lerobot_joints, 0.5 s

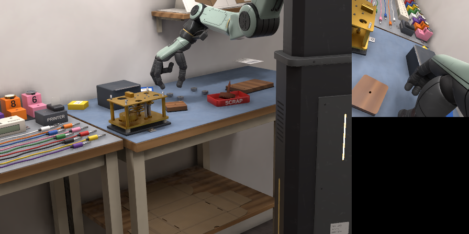R joints -17 24 70 35 -81 -71, 585 286 74, 0 0 -100, 6 100 0, 41, tips 19 26 149, 30 85 150, 8 86 150, -13 48 80. Torso joints 809. Base. Camera -1268 537 510, 95 -14 -29, -15 -99 -4
{"j1.pos": -17.3, "j2.pos": 24.1, "j3.pos": 69.8, "j4.pos": 35.1, "j5.pos": -81.2, "j6.pos": -71.0, "grip.pos": 35, "thumb_x.pos": 19.3, "thumb_y.pos": 25.9, "thumb_z.pos": 148.8, "index_x.pos": 30.2, "index_y.pos": 85.1, "index_z.pos": 150.1, "middle_x.pos": 7.8, "middle_y.pos": 86.3, "middle_z.pos": 149.9, "ring_x.pos": -13.2, "ring_y.pos": 48.5, "ring_z.pos": 80.1, "t1.pos": 808.5, "forward.pos": 0.0, "left.pos": 0.0, "turn_left.pos": 0.0}

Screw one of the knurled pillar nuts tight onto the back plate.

{"j1.pos": -12.7, "j2.pos": 35.9, "j3.pos": 48.1, "j4.pos": 37.4, "j5.pos": -86.2, "j6.pos": -95.3, "grip.pos": 33, "thumb_x.pos": 19.8, "thumb_y.pos": 27.9, "thumb_z.pos": 148.3, "index_x.pos": 30.2, "index_y.pos": 84.2, "index_z.pos": 150.1, "middle_x.pos": 7.8, "middle_y.pos": 85.3, "middle_z.pos": 149.9, "ring_x.pos": -13.6, "ring_y.pos": 47.9, "ring_z.pos": 79.6, "t1.pos": 808.5, "forward.pos": 0.0, "left.pos": 0.0, "turn_left.pos": 0.0}
